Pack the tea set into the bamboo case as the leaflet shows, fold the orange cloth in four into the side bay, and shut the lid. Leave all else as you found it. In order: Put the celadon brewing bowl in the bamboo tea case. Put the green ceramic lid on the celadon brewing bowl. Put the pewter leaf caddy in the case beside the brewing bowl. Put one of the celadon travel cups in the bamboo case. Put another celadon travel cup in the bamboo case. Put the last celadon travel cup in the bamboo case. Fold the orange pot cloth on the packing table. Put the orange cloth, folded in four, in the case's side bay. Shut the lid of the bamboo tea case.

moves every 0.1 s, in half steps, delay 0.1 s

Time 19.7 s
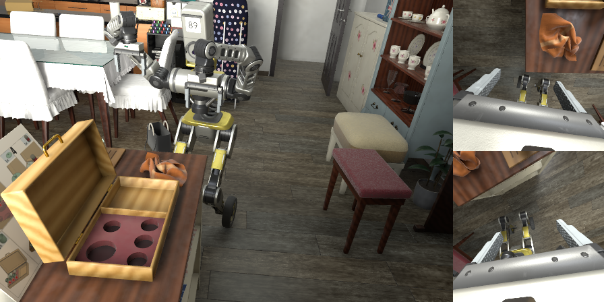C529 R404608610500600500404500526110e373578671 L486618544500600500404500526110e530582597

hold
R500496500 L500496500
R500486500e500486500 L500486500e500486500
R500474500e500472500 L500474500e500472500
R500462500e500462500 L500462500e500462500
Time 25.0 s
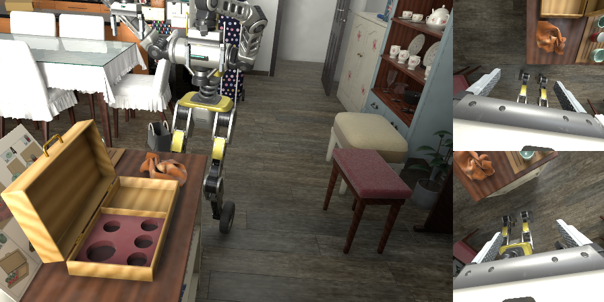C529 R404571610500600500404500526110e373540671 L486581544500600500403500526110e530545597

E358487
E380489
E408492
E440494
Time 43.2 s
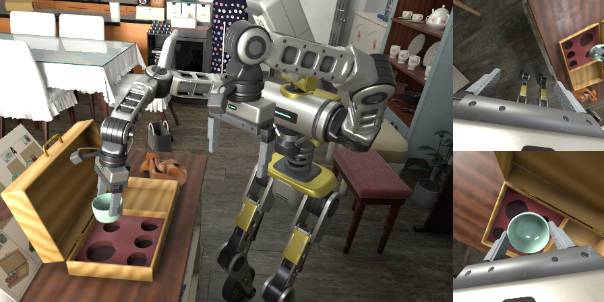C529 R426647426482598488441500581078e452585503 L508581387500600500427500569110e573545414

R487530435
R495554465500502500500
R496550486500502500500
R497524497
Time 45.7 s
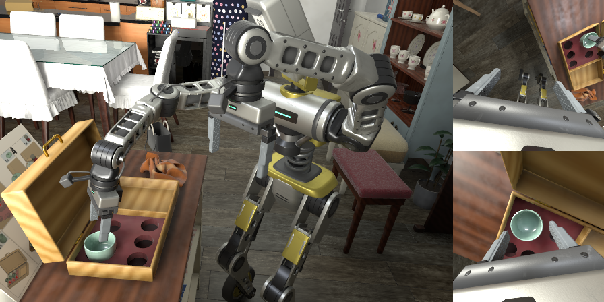C529 R424652423483598488451502587082e453588501 L508581387500600500427500569110e573545413

R507500633495562484493
R509506642494568481500
R508506644494572481493
R508506644494574479500
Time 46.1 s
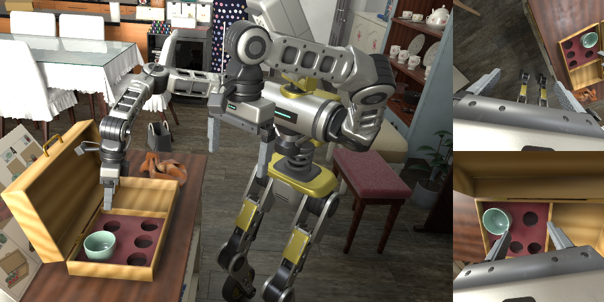C529 R425651447488599489488509599075e445584523 L508581387500600500427500569110e573545414

R507506641494574479493
R508506639494574479500e513508635
R508506637494576479493
R508504637494576481500
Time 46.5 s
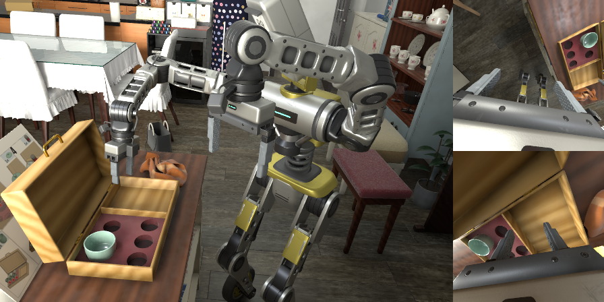C529 R427652477496599488542512590061e444585553 L508581387500600500427500569110e573545413

R503506640495574482493
R496506635494574481500
R480504620490574484493
R459506600490574486500
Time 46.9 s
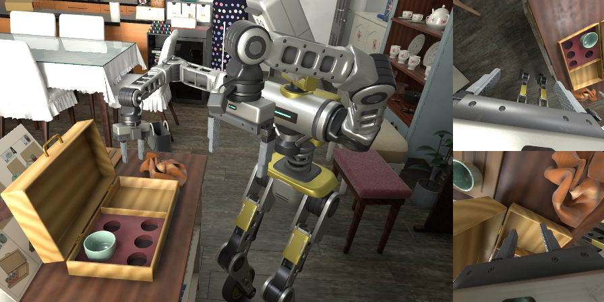C529 R427653506502598483585508553047e456593581 L508581387500600500427500569110e573545413

R432506575489574490500
R407506546487574496500
R385506517485574499500
R367506495487574502500
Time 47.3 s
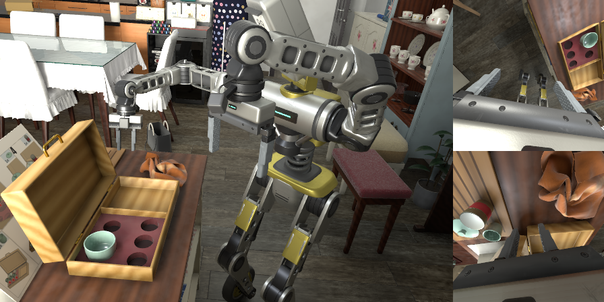C529 R411654523495596472600503493040e462598589 L508581387500600500427500569110e573545413

R355506480486574506500
R349504474485572508500e444470419
R361502476486566506500e445472411
R381500478487556506500e454482414
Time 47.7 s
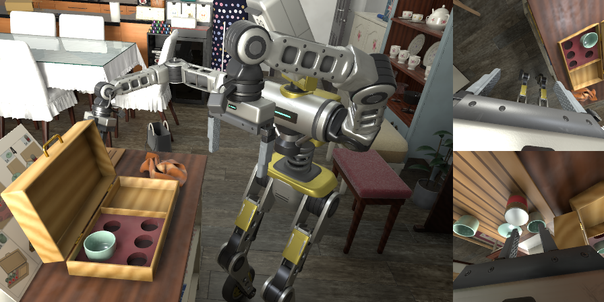C529 R380655520477592469582501442040e451592574 L508581387500600500427500569110e573545413

R419502484492540506500
R461500491
hold
R499500497
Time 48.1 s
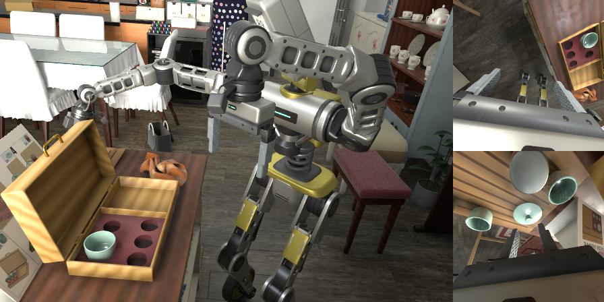C529 R367655517468590471566499425040e447591565 L508581387500600500427500569110e573545414

hold
R496516494
R487540487
R480556483
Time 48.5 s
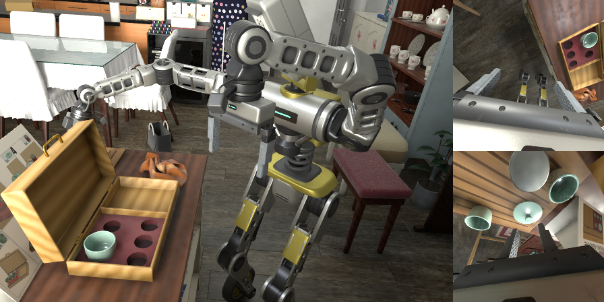C529 R366656517468590471566500425040e447592564 L508581387500600500427500569110e573545414

R477560480
R480552483
R485540487
R492524493499502502473
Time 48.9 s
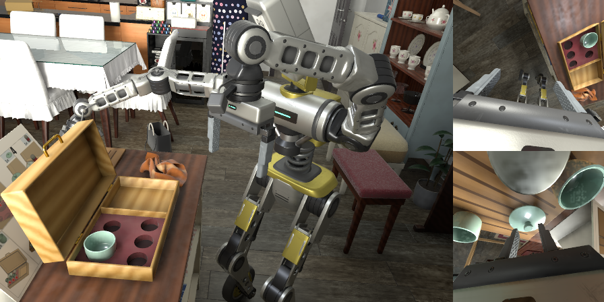C529 R362668513468590471566500425040e444598554 L508581387500600500427500569110e573545414

hold
R500500500500500500500
hold
R498480499
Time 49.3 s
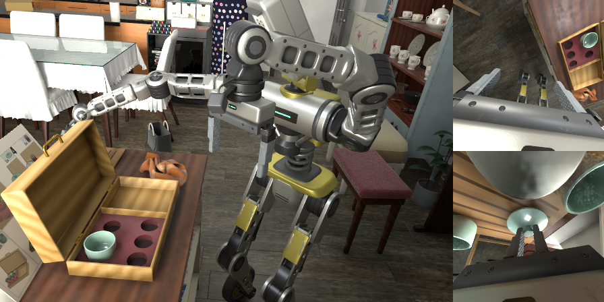C529 R361671512467590471566500425020e443600551 L508581387500600500427500569110e573545414

R500444500
R506414502500498500504
R516402503500494500500
R541418509500484500500
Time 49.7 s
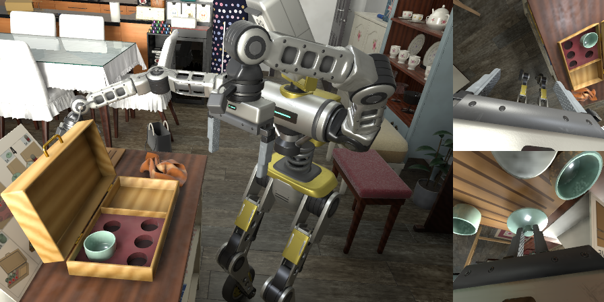C529 R361661512467590471566500425020e444595555 L508581387500600500427500569110e573545414

R580452518500470500500
R610480523500458500500
R630494527501450498500
R643500527501444498500
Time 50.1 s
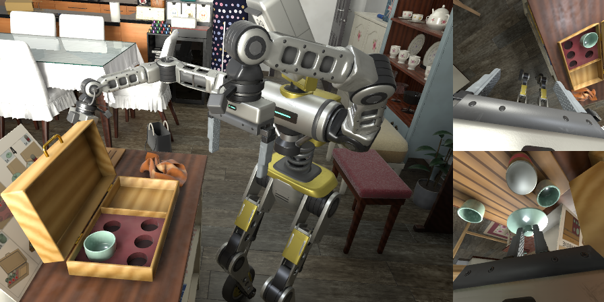C529 R380649516475590464582501443020e454593579 L508581387500600500427500569110e573545414

R649502527499442497500
R649502519499442497500e570546571
R645502488501446498500e552540546
R630504450501452498500
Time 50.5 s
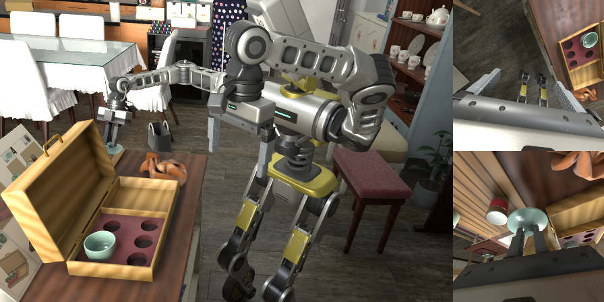C529 R407649521489590458597501476020e466600593 L508581387500600500427500569110e573545414

R591504407501466498500
R551504376501480498500
R521502358499494497500
R503500354498502499500
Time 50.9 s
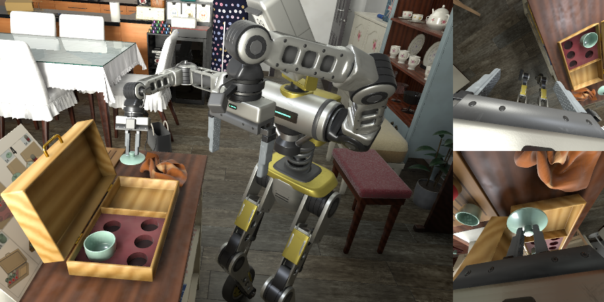C529 R427649503500590457600501502020e462598589 L508581387500600500427500569110e573545413

R495500353498504499500
R491502352500504500500e441450363
R491502352500506500500e456460357
R491500352e472472359
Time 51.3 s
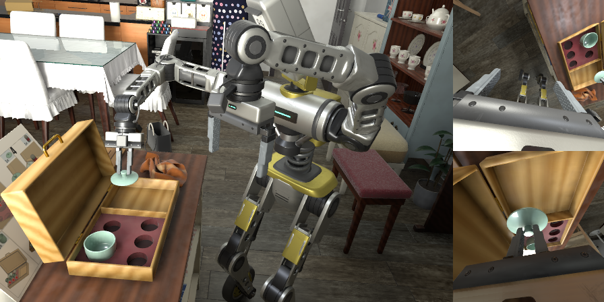C529 R426650468500590457600500500020e445585556 L508581387500600500427500569110e573545413

R494500351497504501500e486484355
R494500351497506501500
R494502351
R493506359498504499500
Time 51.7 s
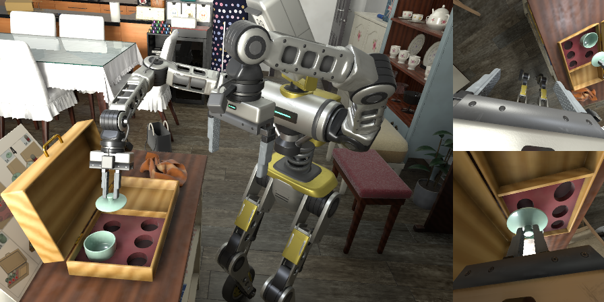C529 R425650441498590457600500497020e443583533 L508581387500600500427500569110e573545414

R497520394498504499500
R498530434
R497522470
hold
